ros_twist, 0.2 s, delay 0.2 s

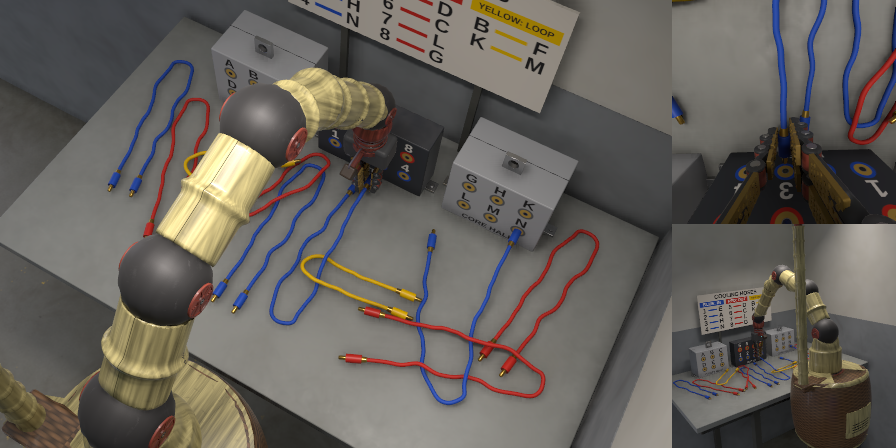R 709 -21 59, 8 1 -100, -3 100 0, 15. Base. Camera -112 -385 1450, 44 23 -87, 50 -86 2

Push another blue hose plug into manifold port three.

twist: {linear: {x: 0.020, y: 0.000, z: 0.002}, angular: {x: 0.00, y: 0.00, z: 0.00}}
gripper: {position: 0.000}
cmd_vel: {linear: {x: 0.000, y: 0.000}, angular: {z: 0.00}}
